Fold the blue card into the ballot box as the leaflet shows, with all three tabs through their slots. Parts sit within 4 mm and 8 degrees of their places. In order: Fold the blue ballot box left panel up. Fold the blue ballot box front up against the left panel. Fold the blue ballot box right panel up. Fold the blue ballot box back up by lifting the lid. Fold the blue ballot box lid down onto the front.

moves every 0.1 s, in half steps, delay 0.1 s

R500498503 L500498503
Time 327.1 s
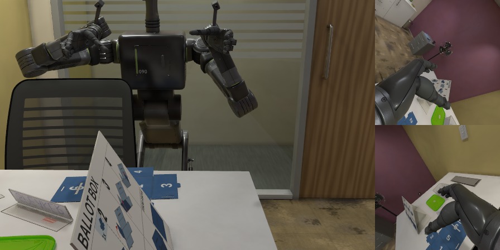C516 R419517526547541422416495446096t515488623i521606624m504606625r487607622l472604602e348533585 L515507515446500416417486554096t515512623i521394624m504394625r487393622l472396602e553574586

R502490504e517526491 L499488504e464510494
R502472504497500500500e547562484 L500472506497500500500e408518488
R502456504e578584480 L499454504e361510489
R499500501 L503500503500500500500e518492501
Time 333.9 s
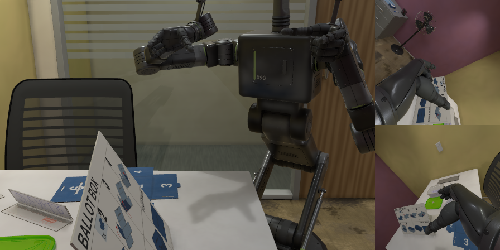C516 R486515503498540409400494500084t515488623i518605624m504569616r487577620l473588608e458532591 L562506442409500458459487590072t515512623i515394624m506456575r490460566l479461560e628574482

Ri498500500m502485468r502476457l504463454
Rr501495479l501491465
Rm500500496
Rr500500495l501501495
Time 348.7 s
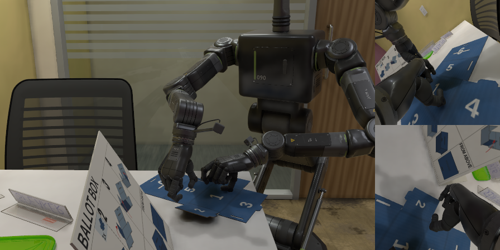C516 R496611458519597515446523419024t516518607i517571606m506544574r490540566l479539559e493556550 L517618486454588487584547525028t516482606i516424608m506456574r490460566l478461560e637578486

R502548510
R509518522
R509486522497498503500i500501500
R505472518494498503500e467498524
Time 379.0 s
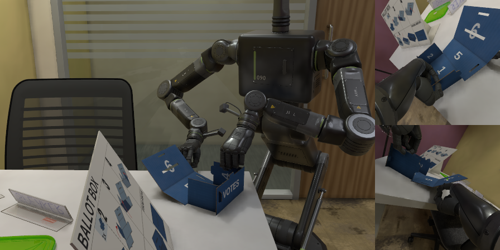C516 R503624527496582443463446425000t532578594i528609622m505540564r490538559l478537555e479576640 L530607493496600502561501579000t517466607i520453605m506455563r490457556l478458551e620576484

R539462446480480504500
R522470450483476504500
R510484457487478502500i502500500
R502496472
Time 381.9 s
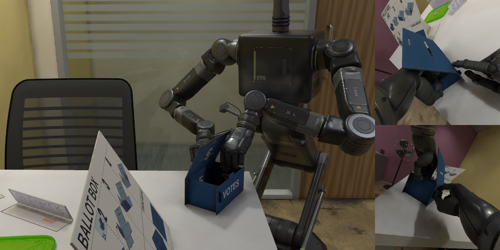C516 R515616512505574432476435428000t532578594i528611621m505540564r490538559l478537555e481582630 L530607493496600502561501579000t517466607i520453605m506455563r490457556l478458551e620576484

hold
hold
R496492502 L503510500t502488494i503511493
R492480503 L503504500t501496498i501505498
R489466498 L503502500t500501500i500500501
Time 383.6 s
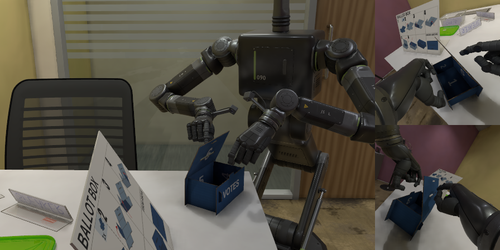C516 R513592500502577436475439425000t532578594i529610621m505540564r490538559l478537555e471574614 L534596476460590515559513580030t515485608i516424608m506456574r490460564l478460556e647573484

L503546467510498536500l501500502
L496566483510498528500r500500501
L491570495506498520500e510534534
L489562500503498514500l500501501e500530527
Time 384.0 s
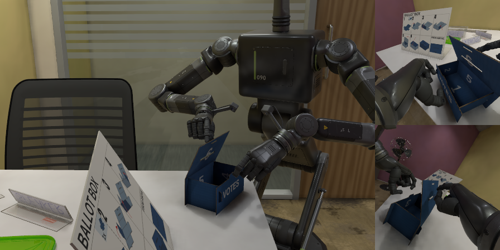C516 R513590499502577436475438425000t532578594i529610621m505540564r490538559l478537555e471574613 L533605470442579520555519581028t516482607i516424608m506456574r490460566l479460558e653578490

L493548502502498510500e498526523
L496526502
hold
hold
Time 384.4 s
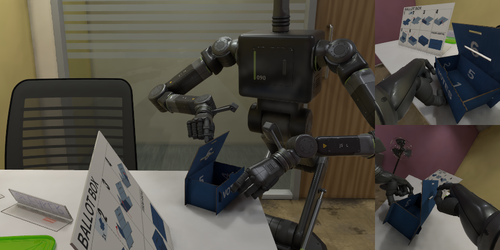C516 R513591499502577436475438425000t532578594i529610621m505540564r490538559l478537555e471574613 L532613470437575521553521582027t516482607i516424608m506456574r490460566l478461559e653581493

L501498501501500501500
hold
hold
hold
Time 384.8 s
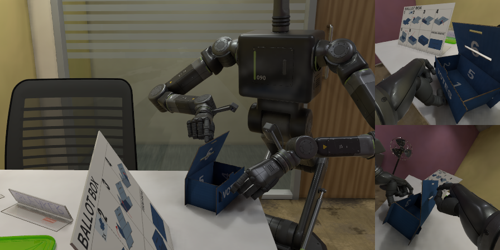C516 R513590499502577436475438425000t532578594i529610621m505540564r490538559l478537555e471574613 L532613470437575521553521582027t516482607i516424608m506456574r490460566l478461559e653582493

hold
hold
R500498503
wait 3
R511498497504500501500 L492498506
R521500492507500501500e500500467 L485498511499500499500
R525502488511500502500 L484498512
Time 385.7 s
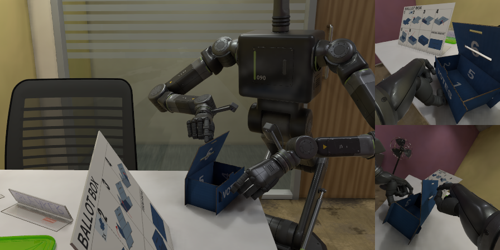C516 R513591500502577437475439425000t532578594i529610621m505540564r490538559l478537555e471574612 L531613471437575521553521582027t516482607i516424608m506456574r490460566l478461559e653582493

R522504488513498504500 L489498509
R524506489517498505500
R526510489519498503500
R528514488520498505500
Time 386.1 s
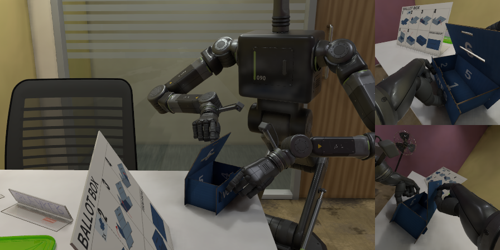C516 R518592497500583445477446419000t532578594i529610621m505540564r490538559l478537555e471574602 L529613472437575521553521582027t516482607i516424608m506456574r490460566l478461559e650583494

R525516488521498506500 Lt500501500
R521518489521498506500
R517520491521498506500
R515522492521498506500
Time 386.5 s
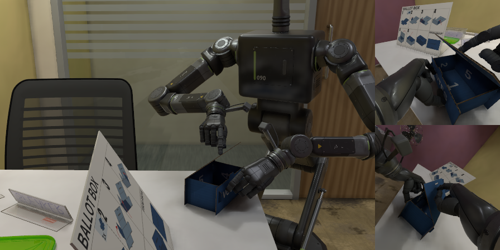C516 R522596495498590457480457412000t532578594i529611621m505540564r490538559l478537555e473574593 L529613472437575521553521582028t516483607i516424608m506456574r490460566l478461559e650583494

R514522494520498505500i500498501
R514524494519500503500
R510526495516500504500e509496473
R508526497e508498483
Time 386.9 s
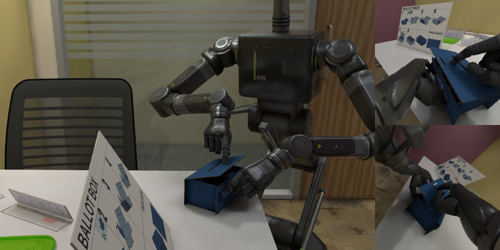C516 R525601494495595468482468407000t532578594i529611621m505540564r490538559l478537555e475573587 L529613472437575521553521582028t516483607i516424608m506456574r490460566l478461559e650583494

R503526500504500501500i500498501
R504520501
R501512501
R501506501
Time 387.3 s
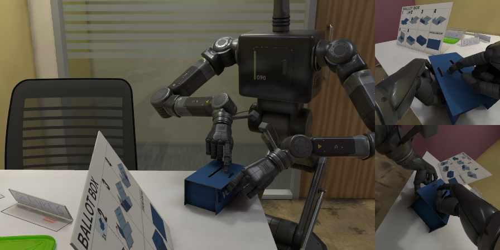C516 R526605494494596471482470406000t532578594i529611621m505540564r490538559l478537555e476574586 L529613472437575521553521582028t516483607i516424608m506456574r490460566l478461559e650583494

hold
hold
R499492501 L507498495
R500478503 L514498491
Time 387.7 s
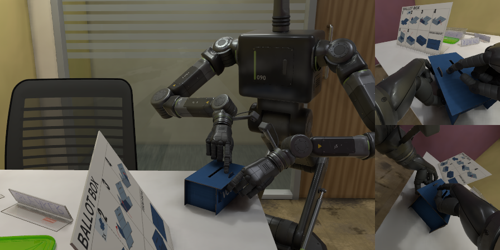C516 R526605494494595470482470406000t532578594i528611621m505540564r490538559l478537555e476574587 L529613472437575521553521582028t516483607i516424608m506456574r490460566l478461559e650583494

R501458501 L526496486
R504442504i500499500 L536490484
R516422521i500501499 L549476491
R529416540e492474476 L557460498
